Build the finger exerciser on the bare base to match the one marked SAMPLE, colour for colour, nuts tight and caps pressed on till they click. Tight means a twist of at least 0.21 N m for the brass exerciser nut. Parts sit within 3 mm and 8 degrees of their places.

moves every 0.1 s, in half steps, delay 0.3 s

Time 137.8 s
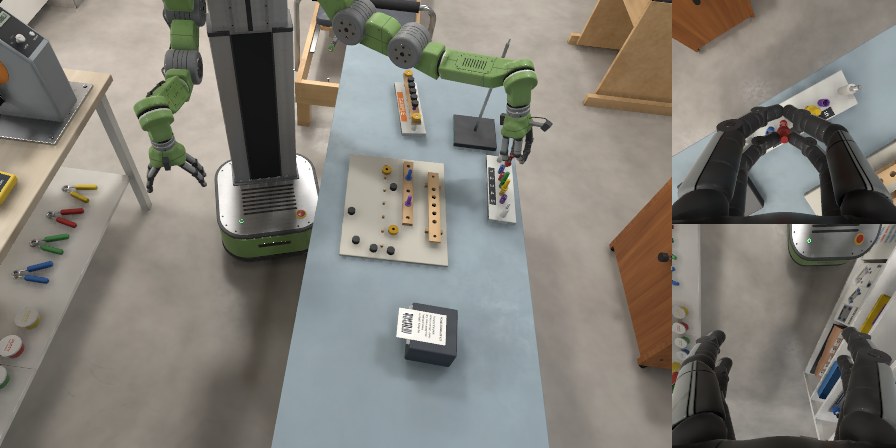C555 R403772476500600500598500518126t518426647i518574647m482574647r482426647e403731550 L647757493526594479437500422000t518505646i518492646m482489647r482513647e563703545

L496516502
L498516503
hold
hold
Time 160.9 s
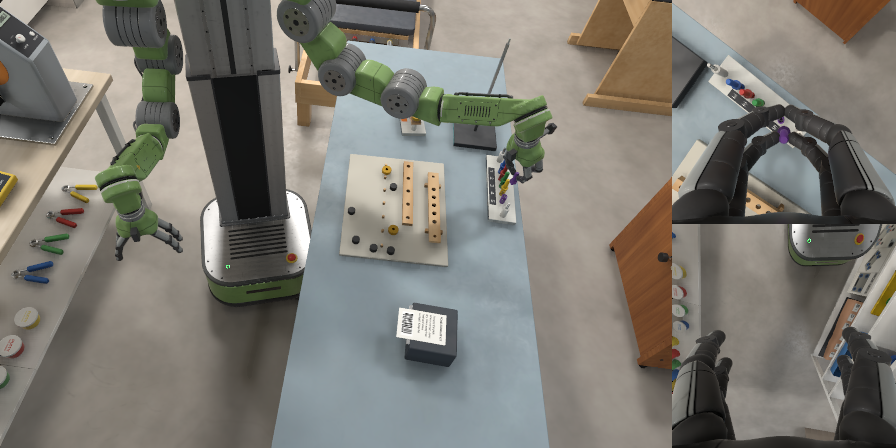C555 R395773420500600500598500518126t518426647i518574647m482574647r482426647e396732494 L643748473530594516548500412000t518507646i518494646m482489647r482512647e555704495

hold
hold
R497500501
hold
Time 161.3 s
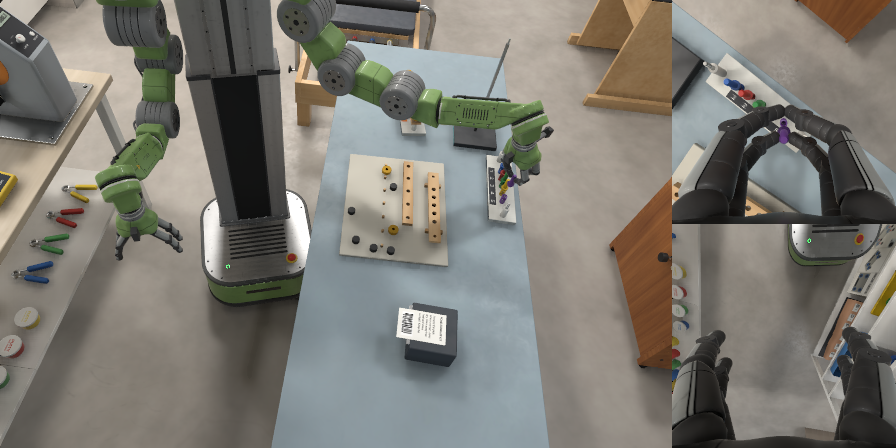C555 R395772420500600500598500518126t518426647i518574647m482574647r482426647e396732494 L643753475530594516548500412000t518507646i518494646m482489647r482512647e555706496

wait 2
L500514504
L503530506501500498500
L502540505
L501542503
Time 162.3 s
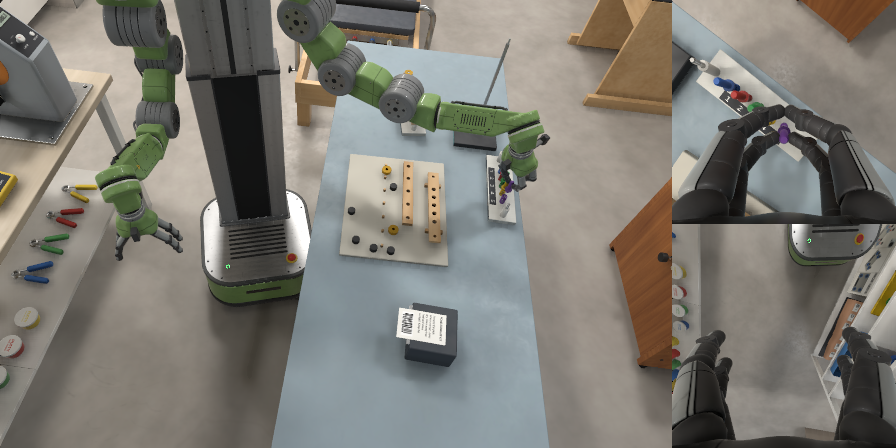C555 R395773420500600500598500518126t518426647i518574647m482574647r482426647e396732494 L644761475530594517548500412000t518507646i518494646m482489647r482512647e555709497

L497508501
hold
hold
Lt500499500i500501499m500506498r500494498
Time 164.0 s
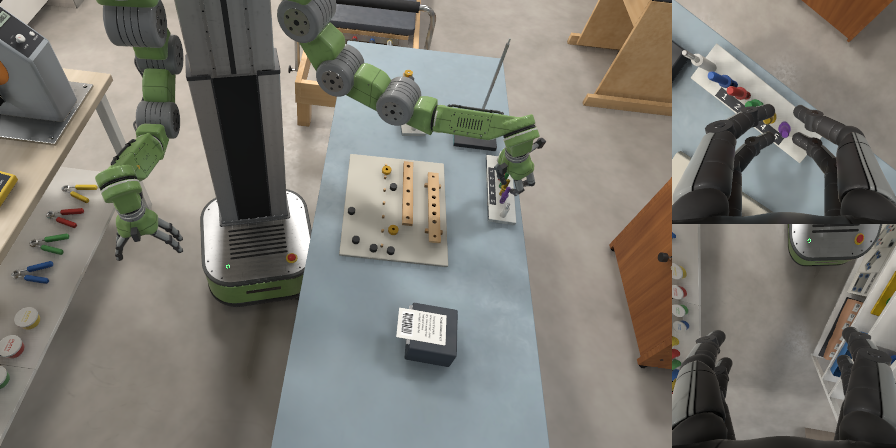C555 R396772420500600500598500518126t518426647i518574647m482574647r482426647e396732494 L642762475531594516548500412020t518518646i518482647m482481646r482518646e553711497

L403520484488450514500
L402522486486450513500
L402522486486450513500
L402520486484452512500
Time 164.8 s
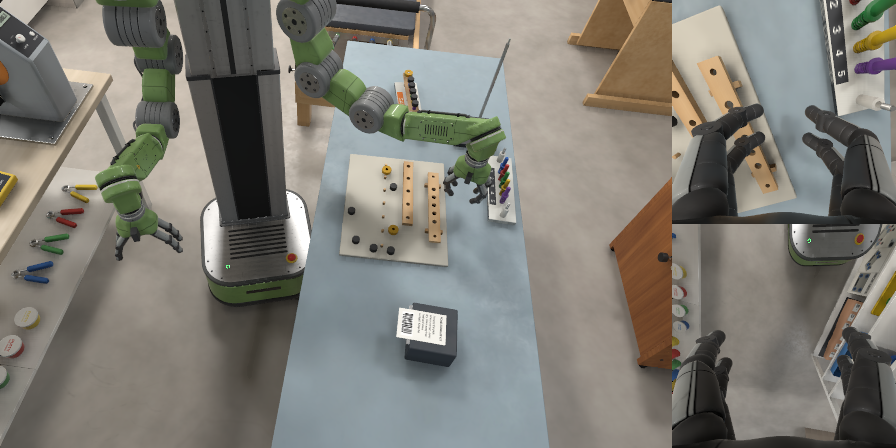C555 R395773420500600500598500518126t518426647i518574647m482574647r482426647e396731494 L602769468505600508594498466046t518531646i518469647m482469646r482531647e534724501

L459508495494480503500
L482504499
hold
hold
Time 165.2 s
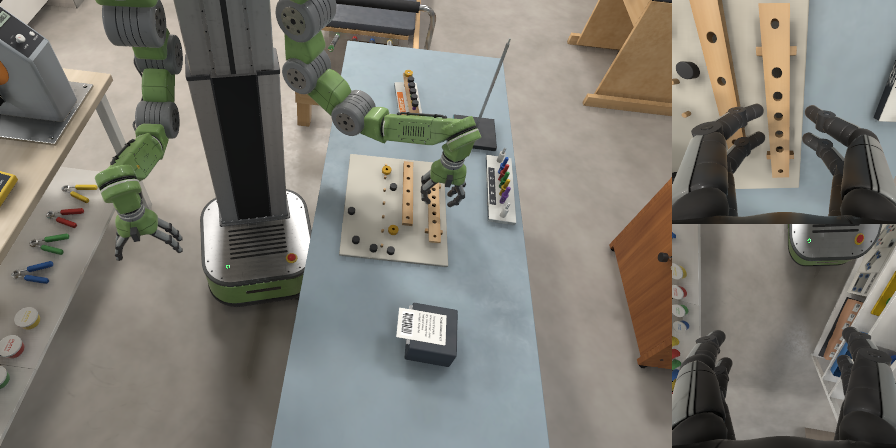C555 R395773420500600500598500518126t518426647i518574647m482574647r482426647e396732494 L588772466501600501599499489046t518531646i518469647m482469646r482531647e525730505

hold
hold
hold
hold
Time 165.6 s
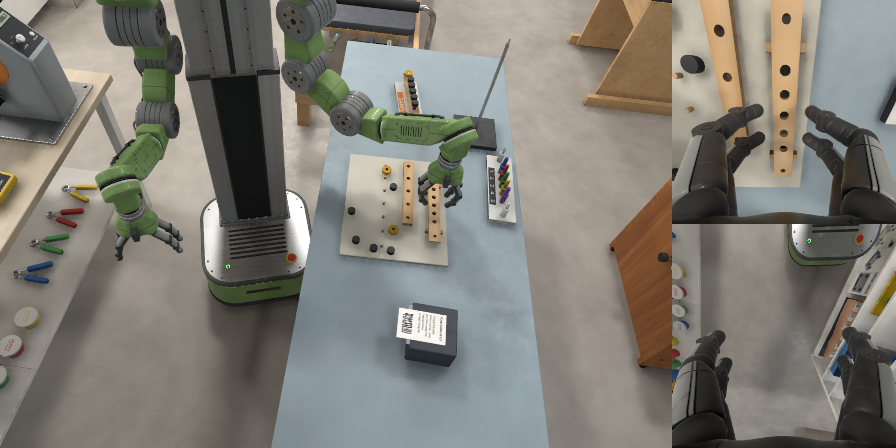C555 R395773420500600500598500518126t518426647i518574647m482574647r482426647e396732494 L588772466500600501599500489046t518531646i518469647m482469646r482531647e525730505

L499516502
L499534502
L499536502
L499526502498498499500
L496514502
hold
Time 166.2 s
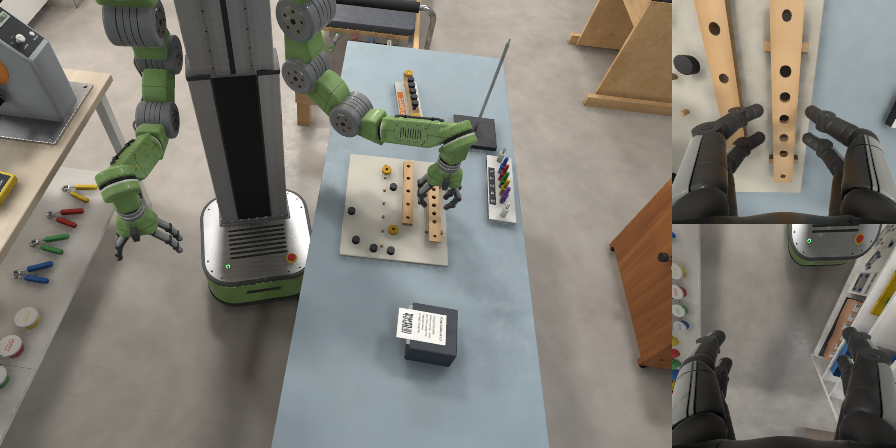C555 R395773420500600500598500518126t518426647i518574647m482574647r482426647e396732494 L588776466500600501599500489046t518531646i518469647m482469646r482531647e525732505

hold
Lt500498500i500503500m500503500r500497500
Lt500496500i500505500m500505500r500495500
Li500505500
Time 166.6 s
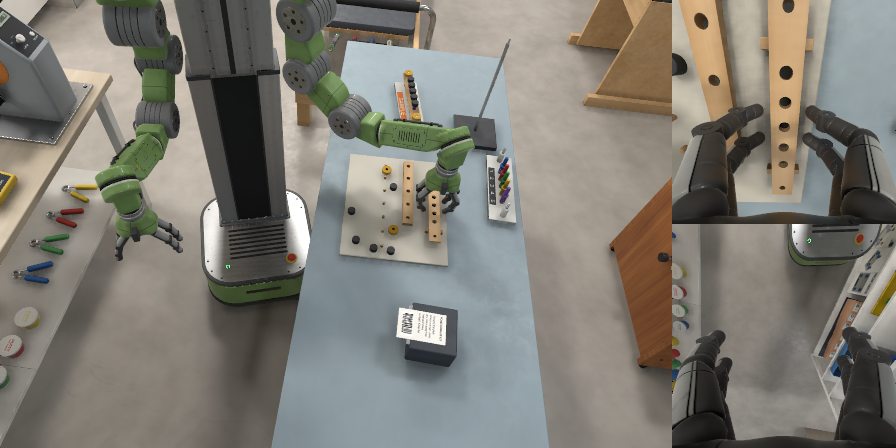C555 R395773420500600500598500518126t518426647i518574647m482574647r482426647e396732494 L588780466500600500600500490046t518531646i518469647m482469646r482531647e524734506

Lt500496500i500505500m500505500r500495500
L499498502t500496500i500505500m500505500r500495500
Lt500496500i500505500m500505500r500495500
Lt500496500i500505500m500505500r500495500
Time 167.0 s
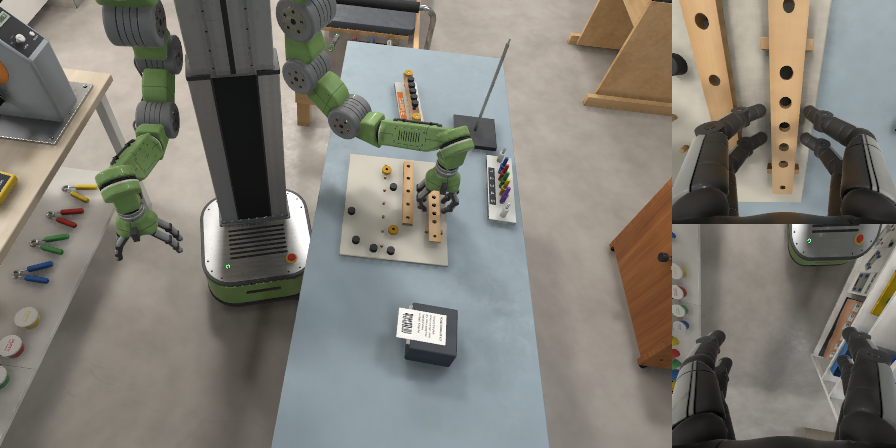C555 R395773420500600500598500518126t518426647i518574647m482574647r482426647e396732494 L588780466500600500600500490039t518528646i518473647m482473646r482527647e524734506

Lt500496500i500505500m500505500r500499500
Lt500497499i500507498m500506498r500494498
Lt500488496i500519493m500518493r500481493
Lt500480492i500530486m500529487r500469487
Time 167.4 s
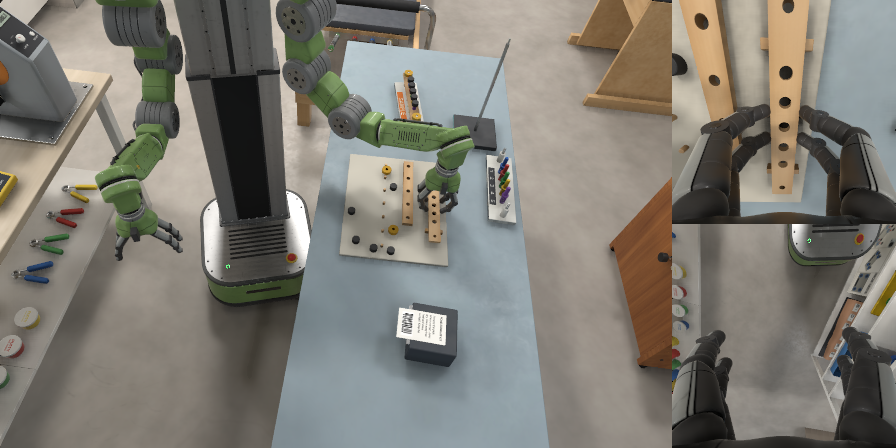C555 R395773420500600500598500518126t518426647i518574647m482574647r482426647e396732494 L588780466500600500600500490029t518523647i518478647m482478647r482523647e524734506

Lt500478490i500532484m500531485r500467484
Lt500479491i500531485r500468485
hold
hold
L505472503
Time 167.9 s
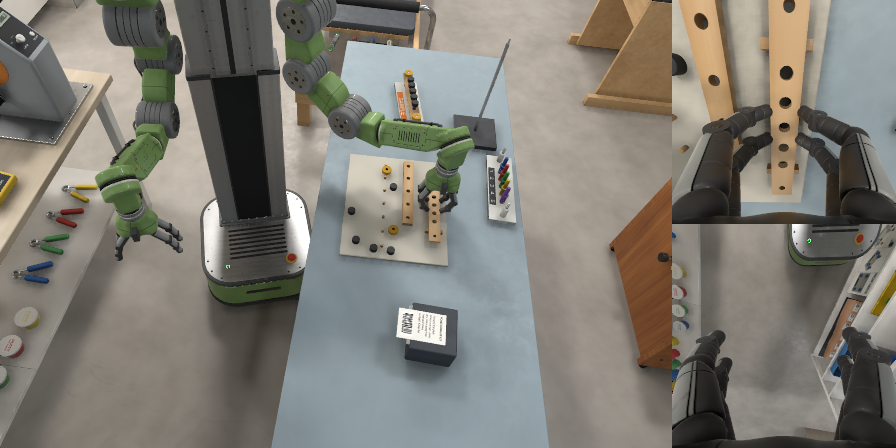C555 R395773420500600500598500518126t518426647i518574647m482574647r482426647e396732494 L588780466500600500600500490026t518521646i518480646m482479646r482521646e524734506

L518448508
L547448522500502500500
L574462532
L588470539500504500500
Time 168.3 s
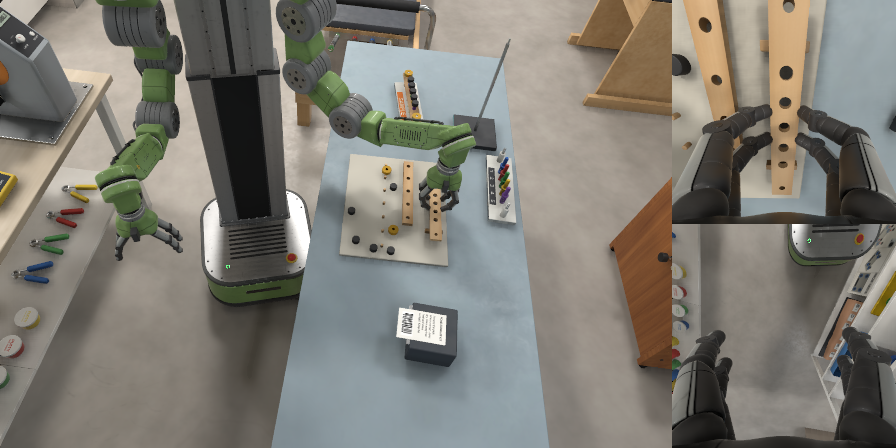C555 R395773420500600500598500518126t518426647i518574647m482574647r482426647e396732494 L589776467501600500600499490026t518521646i518480646m482479646r482521646e524733506

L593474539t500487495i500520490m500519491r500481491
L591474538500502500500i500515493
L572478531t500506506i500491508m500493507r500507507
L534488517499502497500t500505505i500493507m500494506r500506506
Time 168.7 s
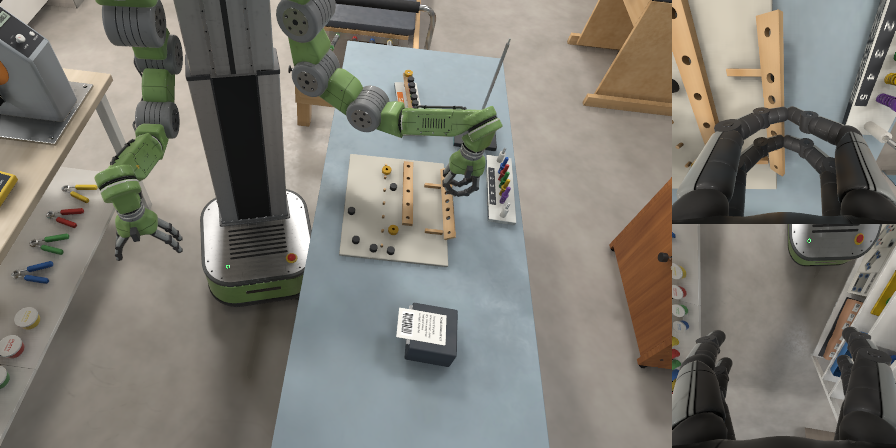C555 R395773420500600500598500518126t518426647i518574647m482574647r482426647e396732494 L605768473500600500599500488000t518509641i518498639m482495640r482505640e536725505

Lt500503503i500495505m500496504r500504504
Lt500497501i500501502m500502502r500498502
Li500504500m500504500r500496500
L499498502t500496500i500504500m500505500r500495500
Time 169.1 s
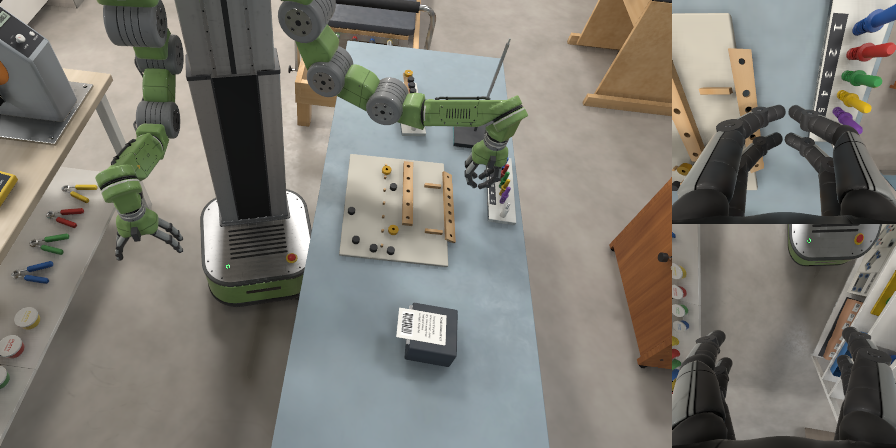C555 R396772420500600500598500518126t518426647i518574647m482574647r482426647e396732494 L618765478499600500599501487005t518513646i518492646m482490646r482510646e547718505

L499498502t500499500i500497500m500499500r500501500
L494502499499500502500t500506500i500490500m500492500r500508500
L486506497500500504500t500512500i500484500m500486500r500514500
L481508494502498505500t500517500i500481500m500482500r500518500
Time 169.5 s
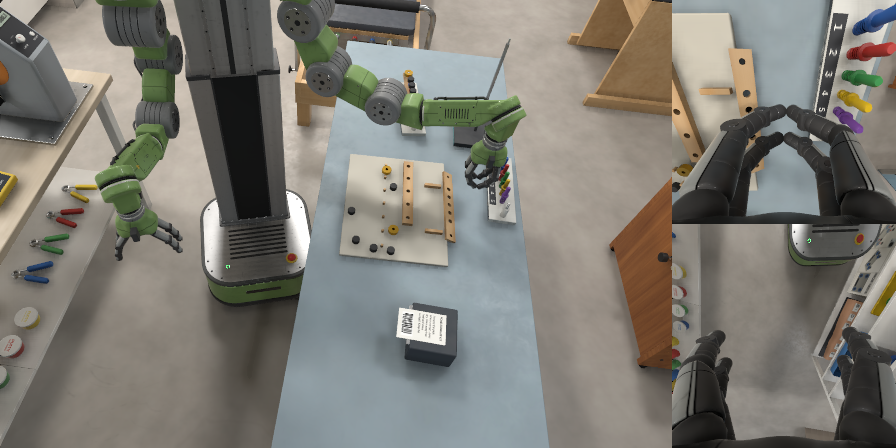C555 R395773420500600500598500518126t518426647i518574647m482574647r482426647e396732494 L618765478500600500599500487000t518509647i518495647m482493647r482507647e547719505

L482508492502498505500t500513500i500485500m500485500r500515500
L482510492501500507500
L481510494501500507500
L481510494501500507500
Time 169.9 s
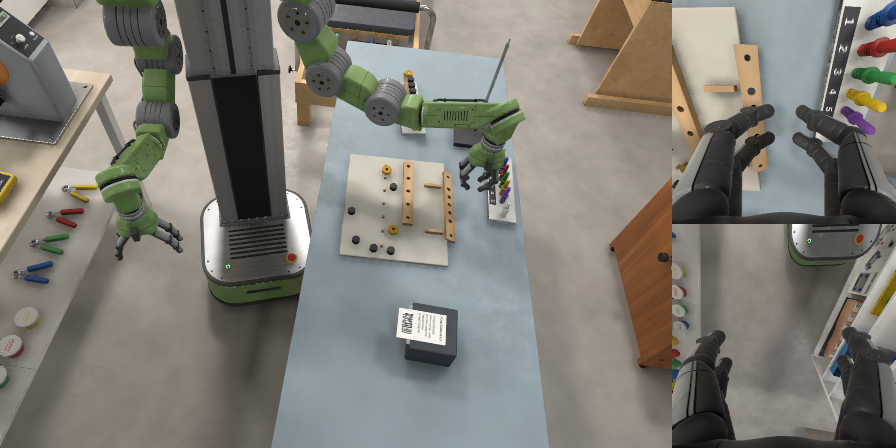C555 R395773420500600500598500518126t518426647i518574647m482574647r482426647e396732494 L615767477497600500599503488029t518523647i518478647m482479647r482522647e547719504

L481510494501498507500
L483508493501498507500
L483508493
L482510492500500504500
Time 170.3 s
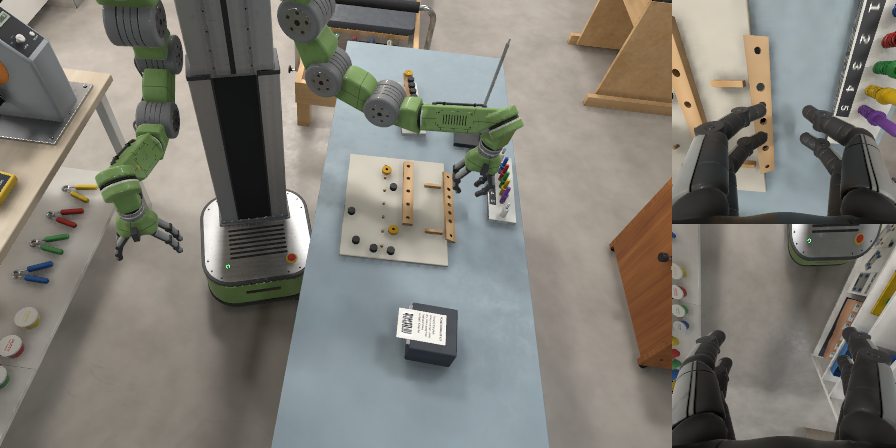C555 R395773420500600500598500518126t518426647i518574647m482574647r482426647e396732494 L611770475491600501599509488040t518528647i518472647m482472647r482528647e546719503

L481510494501500507500
L481510494501500507500
L483508493501498507500
L481510494501498507500
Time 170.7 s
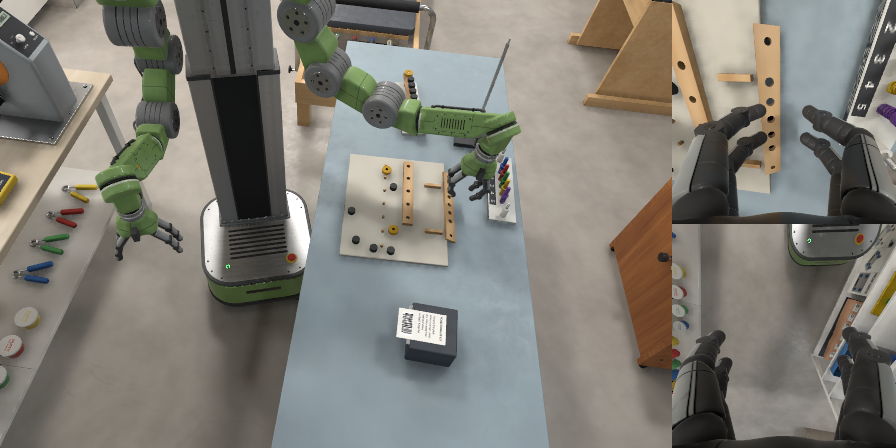C555 R395773420500600500598500518126t518426647i518574647m482574647r482426647e396732494 L607772473486599502598514489040t518528647i518472647m482472647r482528647e545720502

L482508495500500504500
L484508496500500504500
L487508495501498507500
L489512496
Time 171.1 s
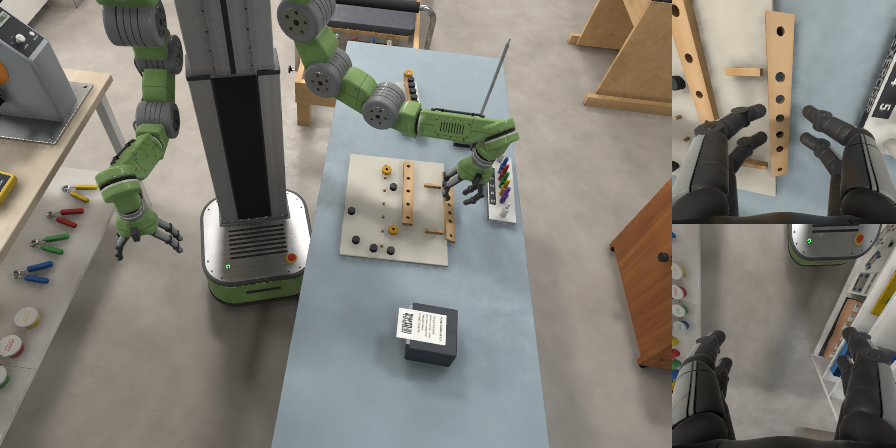C555 R395773420500600500598500518126t518426647i518574647m482574647r482426647e396732494 L603775471482598502598519489040t518528647i518472647m482472647r482528647e545720502

L490518497
L492522498
L496524500
L497520501
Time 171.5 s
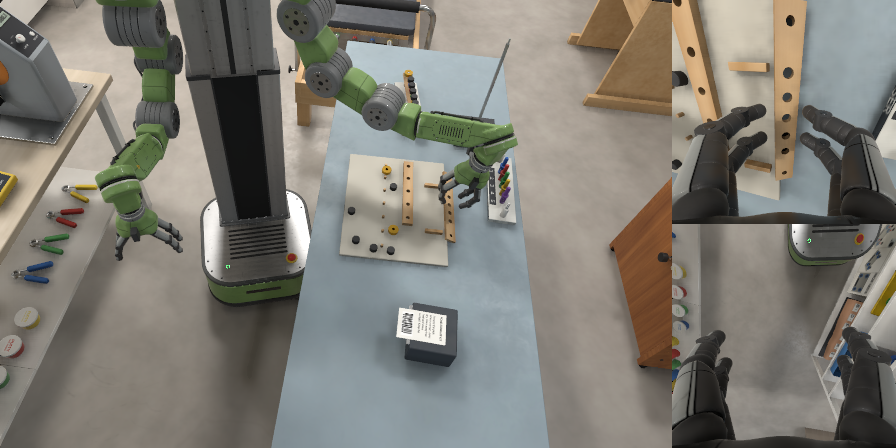C555 R395773420500600500598500518126t518426647i518574647m482574647r482426647e396732494 L601777470478598502597522490040t518528647i518472647m482472647r482528647e545720501

L498516503
L498508503
hold
Lt500501500
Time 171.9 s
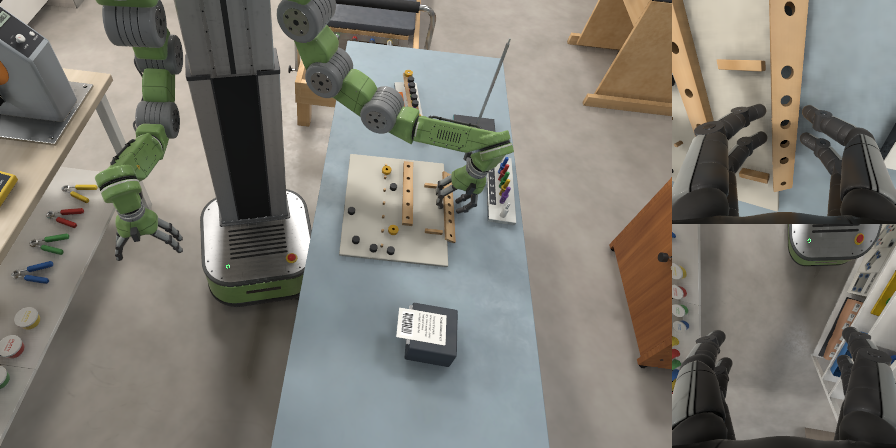C555 R395773420500600500598500518126t518426647i518574647m482574647r482426647e396732494 L601782470478598502597522490040t518528647i518472647m482472647r482528647e545723501

L497500501t500499500i500501500m500502500r500499500
Lt500495500i500505500m500505500r500495500
hold
Lt500495500i500505500m500505500r500495500
Lt500495500i500505500m500505500r500495500
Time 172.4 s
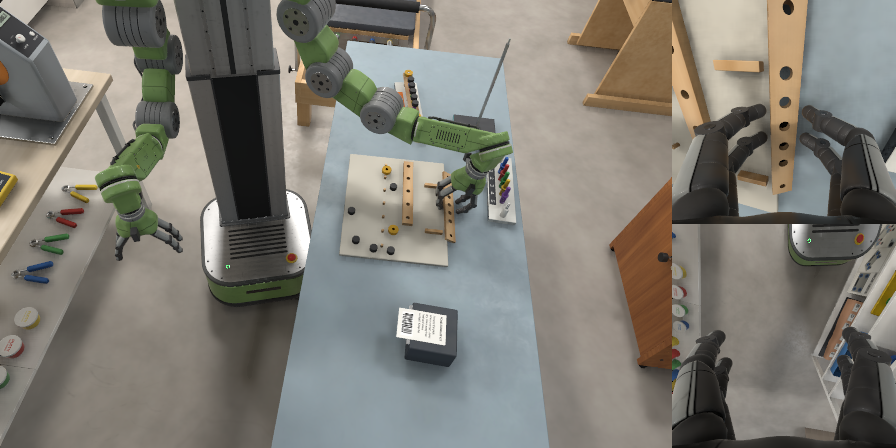C555 R395773420500600500598500518126t518426647i518574647m482574647r482426647e396732494 L601783470479598502597521490039t518527646i518472647m482473647r482528647e544723501

Lt501500500i500505500m500506500r500495500
Lt500501500i500501500r500495500
Lt500497499i500504499m500504499r500497499
Lt500492498i500510497m500510496r500491497
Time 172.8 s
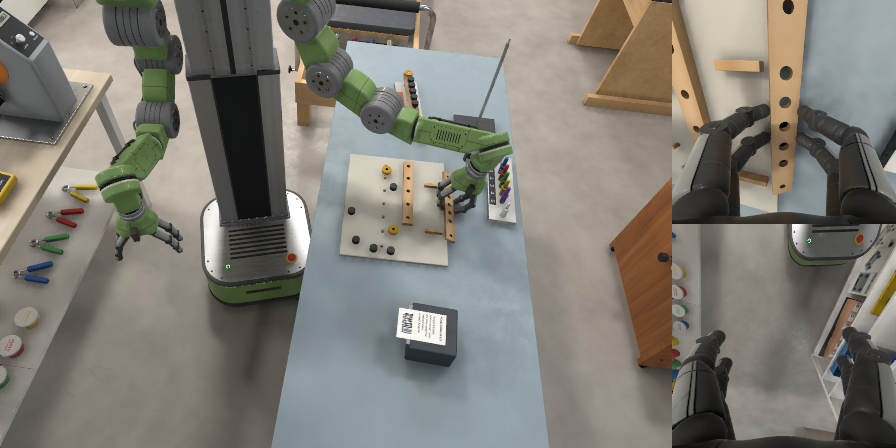C555 R395773420500600500598500518126t518426647i518574647m482574647r482426647e396732494 L601783470478598502597522490029t519522647i518477647m482477647r482522647e545723501

hold
hold
L496488502
L495478502m500508498r500494498
L493478501498500495500t500496499i500508498m500508498r500491497
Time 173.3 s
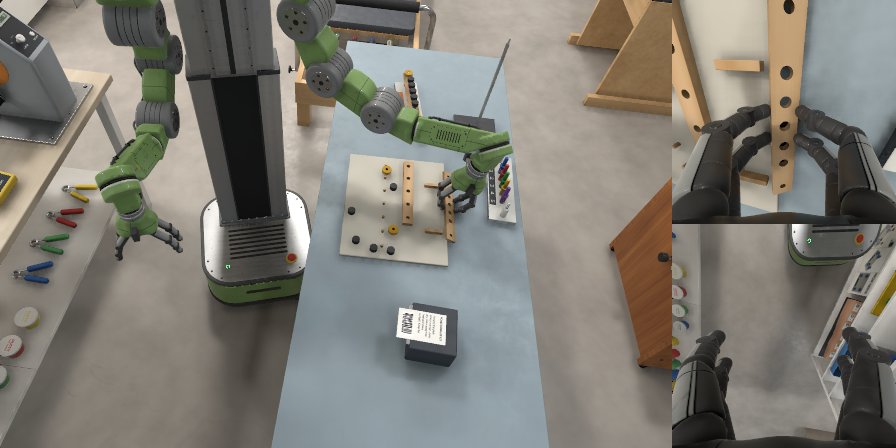C555 R395773420500600500598500518126t518426647i518574647m482574647r482426647e396732494 L601783470478598502597522490023t519518646i518479646m482479646r482518646e545723501

L489484503499500490500t500495498i500508497m500509498r500489496
L486490504499500486500t500494497i500509496m500509497r500488495
L486492501499500486500t500493497i500511496m500511496r500486495
L485496503499500486500t500492497m500512496r500485494
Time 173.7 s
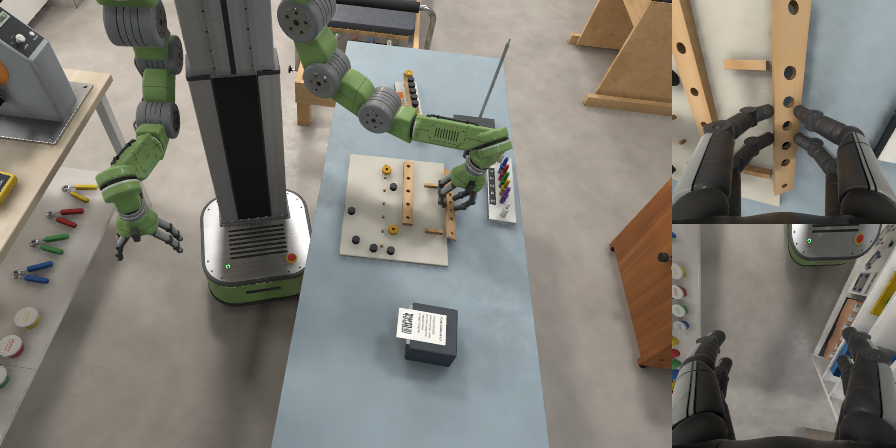C555 R396773420500600500598500518126t518426647i518574647m482574647r482426647e396732494 L600780470481598502598519490020t519517646i518481646m482481646r482520646e543723502

L486496504499500486500t500491497i500512496m500513496r500483494
L485496503499502486500t500490496i500514495m500514495r500482493
L485496503499502486500t500489495i500515494m500515494r500481492
L485496503497500485500t500488495i500516494m500517494r500480491
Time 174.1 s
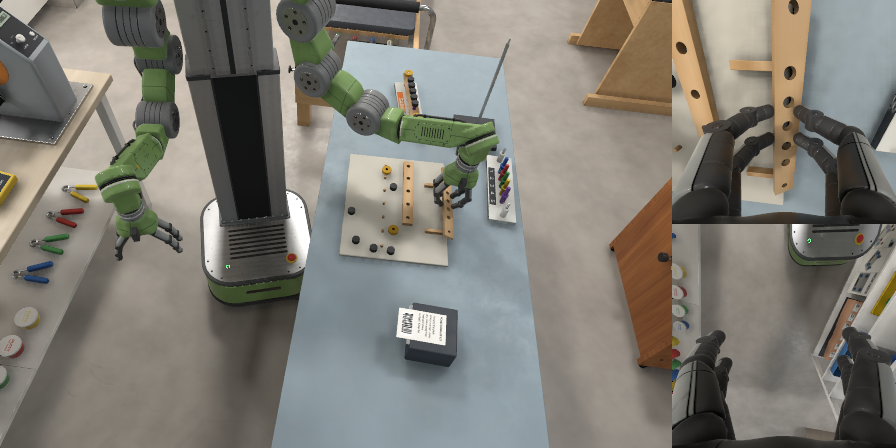C555 R395773420500600500598500518126t518426647i518574647m482574647r482426647e396732494 L597779470493600500599507490020t519517645i518482645m482482645r482520646e534729505

L485496503498500483500t500487495i500517494r500478491
L485496503499500486500i500518493m500518493r500477490
L486496501499500486500
L486496501499500486500
